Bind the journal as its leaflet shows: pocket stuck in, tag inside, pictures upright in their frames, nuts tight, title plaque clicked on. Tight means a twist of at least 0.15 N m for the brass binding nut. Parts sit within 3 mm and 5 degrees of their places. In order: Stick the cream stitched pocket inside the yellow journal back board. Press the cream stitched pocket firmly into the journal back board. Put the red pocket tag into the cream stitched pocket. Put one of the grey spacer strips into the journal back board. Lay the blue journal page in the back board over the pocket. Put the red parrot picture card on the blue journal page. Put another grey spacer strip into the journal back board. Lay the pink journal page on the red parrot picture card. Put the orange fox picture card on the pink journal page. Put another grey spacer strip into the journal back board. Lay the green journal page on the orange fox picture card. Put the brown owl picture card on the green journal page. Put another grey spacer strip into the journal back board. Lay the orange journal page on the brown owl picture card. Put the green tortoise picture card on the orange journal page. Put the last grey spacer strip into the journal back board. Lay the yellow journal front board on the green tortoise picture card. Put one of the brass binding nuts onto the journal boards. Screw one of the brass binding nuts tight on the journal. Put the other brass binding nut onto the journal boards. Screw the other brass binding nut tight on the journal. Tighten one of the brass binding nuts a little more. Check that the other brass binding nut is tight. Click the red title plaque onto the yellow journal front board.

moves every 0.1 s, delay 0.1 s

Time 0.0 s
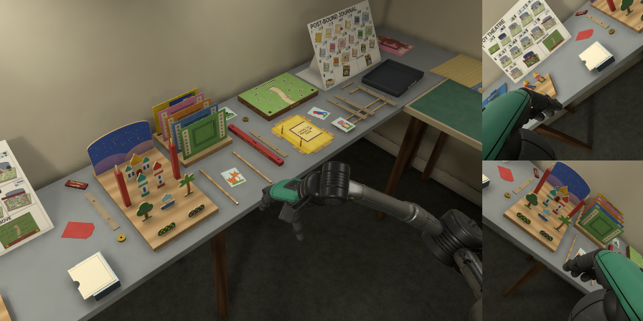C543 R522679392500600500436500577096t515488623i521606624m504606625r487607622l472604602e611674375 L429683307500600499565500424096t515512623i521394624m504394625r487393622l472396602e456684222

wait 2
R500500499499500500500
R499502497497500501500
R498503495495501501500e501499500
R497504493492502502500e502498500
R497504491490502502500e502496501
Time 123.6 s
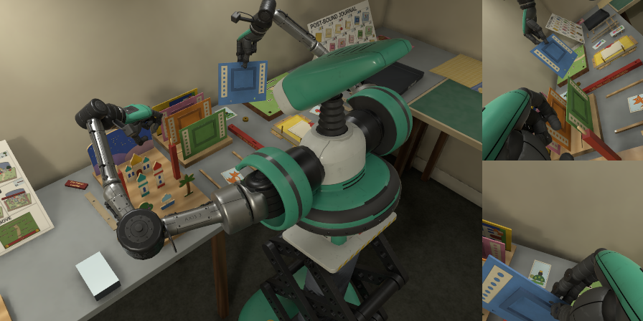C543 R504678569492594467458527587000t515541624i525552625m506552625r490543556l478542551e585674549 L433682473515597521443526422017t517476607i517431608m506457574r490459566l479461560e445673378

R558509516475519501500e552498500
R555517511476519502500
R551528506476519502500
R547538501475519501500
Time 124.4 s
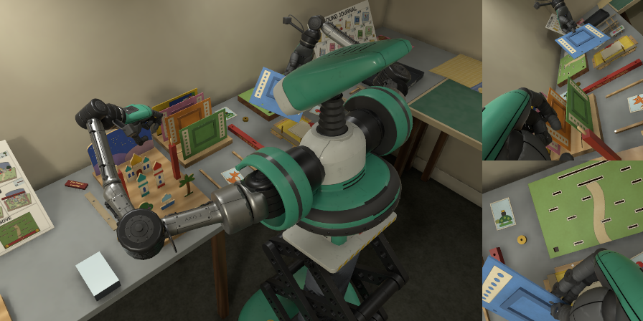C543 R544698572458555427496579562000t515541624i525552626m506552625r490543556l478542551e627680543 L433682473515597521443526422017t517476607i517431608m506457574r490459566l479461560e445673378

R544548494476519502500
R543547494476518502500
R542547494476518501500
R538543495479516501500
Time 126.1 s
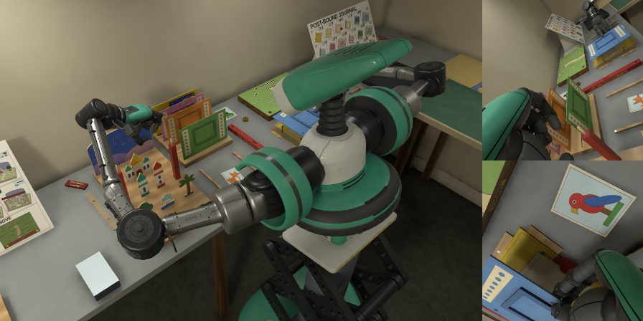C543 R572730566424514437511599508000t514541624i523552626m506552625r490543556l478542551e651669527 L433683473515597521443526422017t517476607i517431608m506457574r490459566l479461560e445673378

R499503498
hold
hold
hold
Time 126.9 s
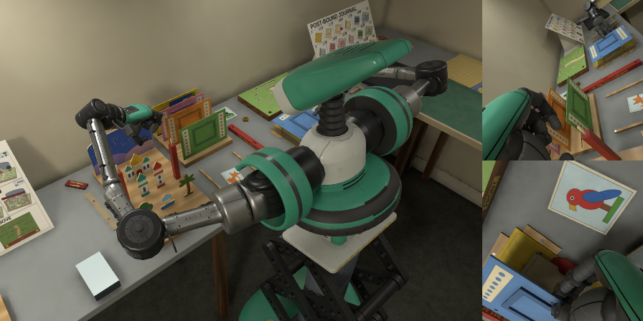C543 R571732565423516438514599509000t514541624i522552626m506552625r490543556l478542551e651669527 L433682473515597521443526422017t517476607i517431608m506457574r490459566l479461560e445673378

R500505499501501499500
R499506499
R499507499503500496500
R499508499505500495500
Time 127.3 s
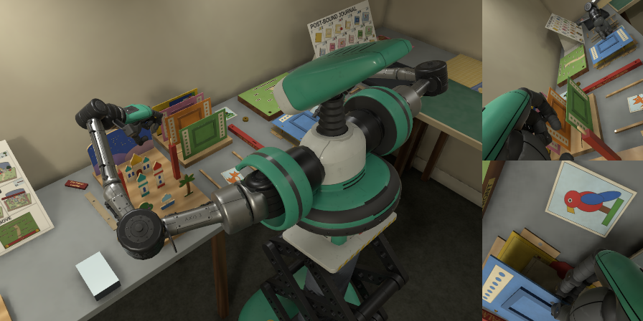C543 R571734565423518439515598510000t514541624i522552626m506552625r490543556l478542551e651669527 L433682473515597521443526422017t517476607i517431608m506457574r490459566l479461560e445673378

R499506499505500495500
R499504498504500496500
R499502499503500497500
hold
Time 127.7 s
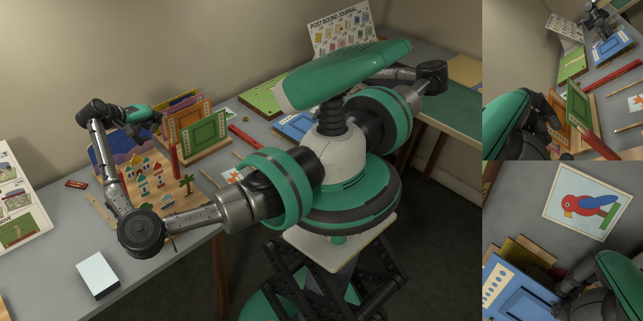C543 R571737565424527440521596516000t514542624i522552626m506552625r490543556l478542551e651668526 L433682473515597521443526422017t517476607i517431608m506457574r490459566l479461560e445673378

hold
hold
R498500498502499497500t503518492i498489495m500491495
R498501498505499494500t500499500i500500501m500499500
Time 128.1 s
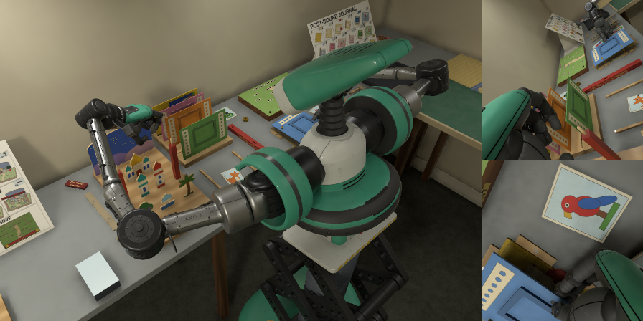C543 R571737565425528441522596517000t515542623i522552626m506552625r490543556l478542551e651668526 L433682473515597521443526422017t517476607i517431608m506457574r490459566l479461560e445673378

R497501497508499490500i500501500m500501500
R497501497511499487500t500497500i500501499m499501499
R496500497512499486500t500497500i500502499m499502499
R495501496511499486500t500498500i500505500m500503500
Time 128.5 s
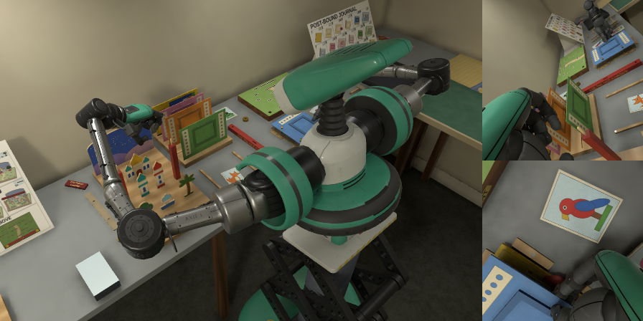C543 R572738565431545444536589528000t514539624i523555627m506554625r490543556l478542551e652666526 L433682473515597521443526422017t517476607i517431608m506457574r490459566l479461560e445673378

R497501497509499489500t500493500i500509499m500507500r500499502l501498502
R499501499507499493500t501491501i500504496m501507500r500498506l500499503
R502501502504500496500t501489502i501507496m501506500r500499505l501498506
R505500505502500497500t501496501i501502499m501502500r500499503l500499504
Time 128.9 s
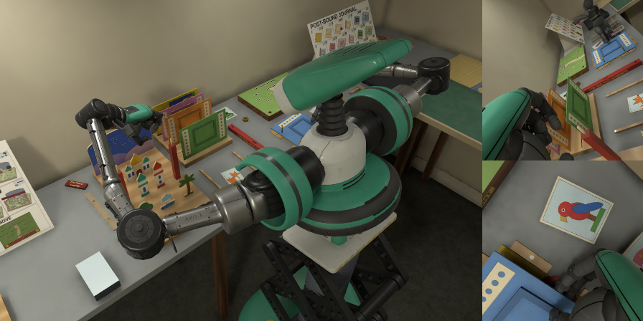C543 R571739565438560449546580538013t515533624i523561625m506561625r490541560l478541553e652666526 L433683473515597521443526422017t517476607i517431608m506457574r490459566l479461560e445673378

R507500505t500501500i501499501r500500502
R508498506m500498500r500500502l500500502
R510492507r500500502
R511483509r500500502
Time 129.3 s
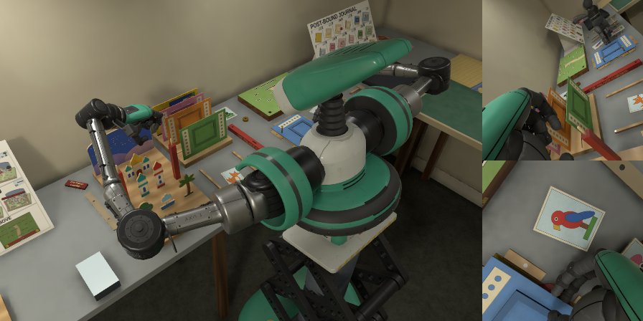C543 R574739567439562450548579539015t515532624i524561625m507562625r490541563l478540558e652665526 L433682473515597521443526422017t517476607i517431608m506457574r490459566l479461560e445673378

R511472509502500498500r500500502l500500501
R510465509503500497500e504493494
R507467506503500496500r500499501
R505474504503500497500r500499501l501499501
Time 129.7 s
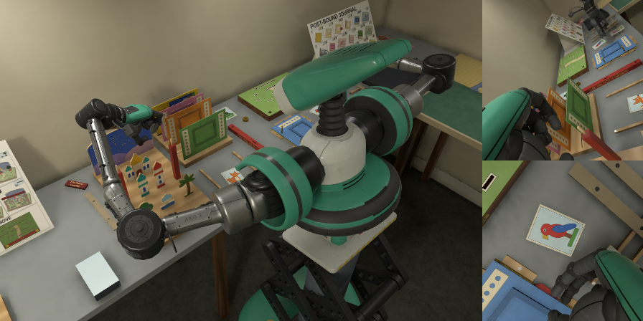C543 R578728571441565452550576541014t515532624i524561625m506561625r490541565l478540559e653662524 L433683473515597521443526422017t517476607i517431608m506457574r490459566l479461560e445673378

R502485502
hold
hold
hold
hold
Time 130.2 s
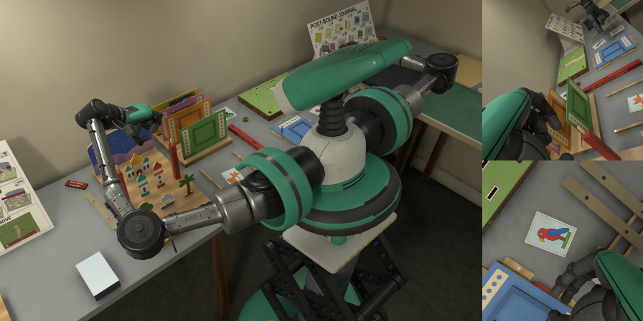C543 R579723572442567453552574543014t515532624i524561625m506561625r490540566l479539560e654661523 L433682473515597521443526422017t517476607i517431608m506457574r490459566l479461560e445673378

hold
Rt500496501i500506502m499496498
Rt499482503i498521503m499486485
Rt499467501i497534501m499480466
Rt500462498i494535497m500487457
Rt501472496i495524495m501497468
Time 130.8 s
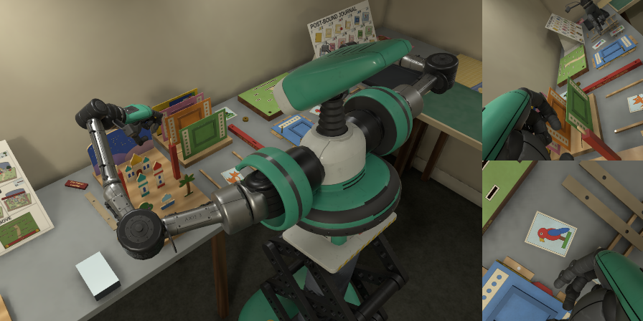C543 R579723572442567453552574542033t514515627i522582628m505546608r490540566l479539560e654661523 L433682473515597521443526422017t517476607i517431608m506457574r490459566l479461560e445673378

Ri495511497m501501486
Rm500501496
Ri498501500m500501497
hold
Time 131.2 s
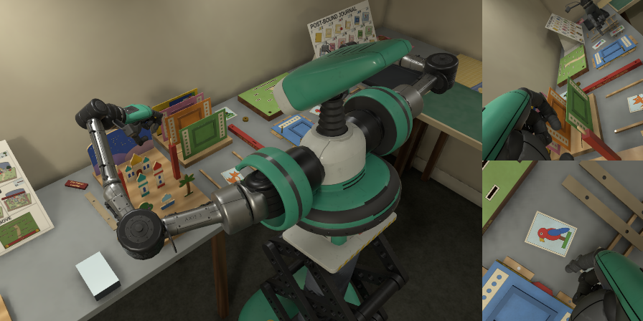C543 R579723572442567453552574542070t515488623i517606624m506542577r490540566l479539560e654661523 L433682473515597521443526422017t517476607i517431608m506457574r490459566l479461560e445673378

hold
R500499500500499500500t500508502i500498501
R500498500501497501500t500514501i500493501
R500497501502492502500t500515500i500488501
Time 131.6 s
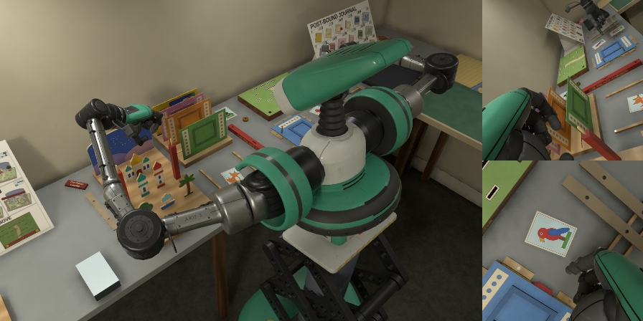C543 R579723571443567453551574543070t515489623i515604624m506544574r490540566l479539560e654661523 L433682473515597521443526422017t517476607i517431608m506457574r490459566l479461560e445673378

R500495502504487504500t500512495i500488499
R500493503506481506500t500508494i500488492
R500492504507477508500t500504493i500494494
R499491505508475509500t500502495i500497493
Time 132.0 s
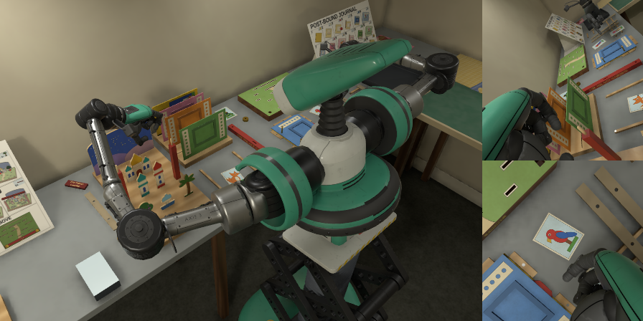C543 R579721572448567447539574554044t516507620i515588623m506544574r490540566l479539560e654661522 L433683473515597521443526422017t517476607i517431608m506457574r490459566l479461560e445673378

R499492506508474509500t500505497i500497500l500500499
R499494507508473509500t499501499i500499498l500501500
R499497508508473509500t497500500
R500498510508474509500t500498500
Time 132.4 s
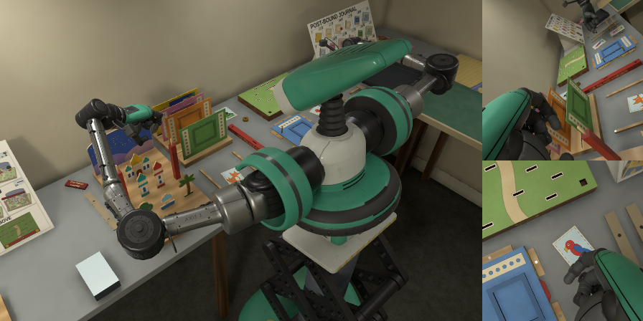C543 R580718574461567437507570571037t515511616i516583618m506544574r490540566l479539559e654662523 L433682473515597521443526422017t517476607i517431608m506457574r490459566l479461560e445673378

R500499510508474509500
R500499510508473509500l500499500
R500499509509473509500
R500499509509473509500
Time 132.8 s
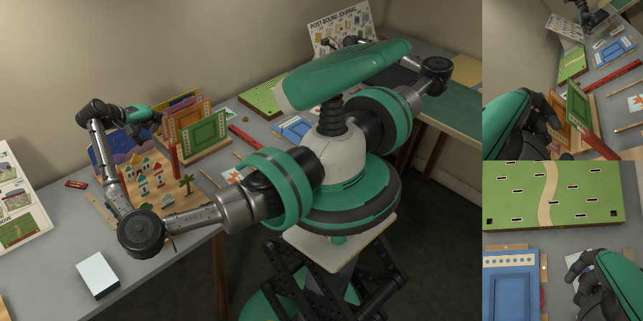C543 R580718578477571433471560574039t515510616i516584616m506544574r490540566l479539560e652666526 L433682473515597521443526422017t517476607i517431608m506457574r490459566l479461560e445673378

R500500509508473509500
R500501508508473509500
R500503507508473509500
R500505505508473509500
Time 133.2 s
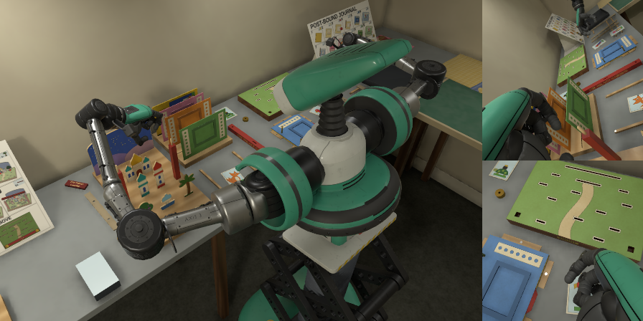C543 R581718582493577436438546563039t515510616i516584616m506544574r490540566l479539560e649671529 L433682473515597521443526422017t517476607i517431608m506457574r490459566l479461560e445673378

R500506504508473509500
R500507503508474509500
R500508502508473509500
R500509502508473509500
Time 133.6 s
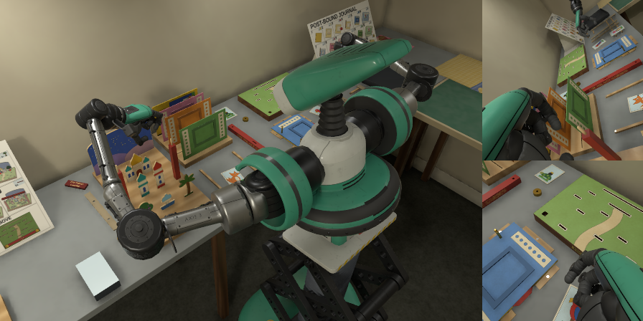C543 R581720584505584445413531539039t515510616i516584616m506544574r490540566l479539560e645676532 L433682473515597521443526422017t517476607i517431608m506457574r490459566l479461560e445673378

R500509502508473509500
R500508503508473509500
R500508502508473509500
R501508502508473509500
